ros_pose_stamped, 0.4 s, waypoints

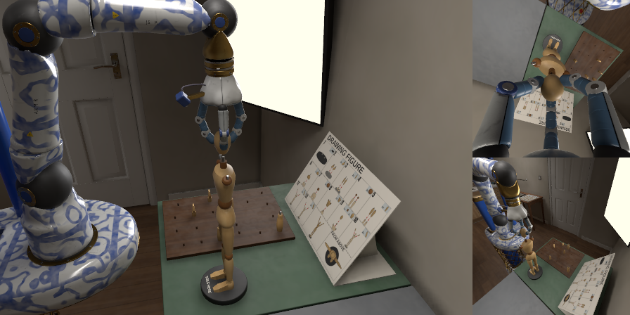R 455 -41 458, 0 0 -100, 10 99 0, 29, tips 0 -21 146, 21 11 146, -19 11 146. Base. Camera 334 -773 828, 18 85 -49, 98 -21 -2
pose: {position: {x: 0.4551, y: -0.0410, z: 0.4581}, orientation: {x: 0.050, y: 0.999, z: -0.002, w: 0.001}}
gripper: {position: 0.0287}
thumb: {thumb_x: 0.0000, thumb_y: -0.0213, thumb_z: 0.1462}
index: {index_x: 0.0212, index_y: 0.0115, index_z: 0.1458}
middle: {middle_x: -0.0188, middle_y: 0.0106, middle_z: 0.1461}
base: {forward: 0.0000, left: 0.0000, turn_left: 0.000}

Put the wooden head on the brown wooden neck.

pose: {position: {x: 0.4553, y: -0.0409, z: 0.4488}, orientation: {x: 0.050, y: 0.999, z: -0.002, w: 0.001}}
gripper: {position: 0.0134}
thumb: {thumb_x: 0.0000, thumb_y: -0.0138, thumb_z: 0.1432}
index: {index_x: 0.0129, index_y: 0.0067, index_z: 0.1426}
middle: {middle_x: -0.0106, middle_y: 0.0048, middle_z: 0.1422}
base: {forward: 0.0000, left: -0.0002, turn_left: 0.000}
